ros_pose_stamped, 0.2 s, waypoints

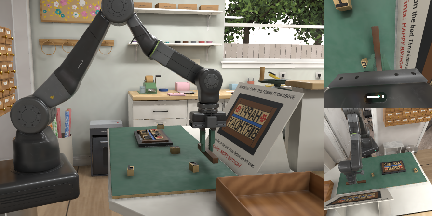R 560 -268 68, 0 0 -100, 95 -32 0, 16. Camera -27 -1054 355, 46 87 -16, 88 -47 0
pose: {position: {x: 0.5596, y: -0.2677, z: 0.0676}, orientation: {x: 0.813, y: 0.583, z: 0.001, w: 0.001}}
gripper: {position: 0.0161}

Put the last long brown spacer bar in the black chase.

pose: {position: {x: 0.5551, y: -0.2405, z: 0.0833}, orientation: {x: 0.813, y: 0.583, z: 0.001, w: 0.000}}
gripper: {position: 0.0092}
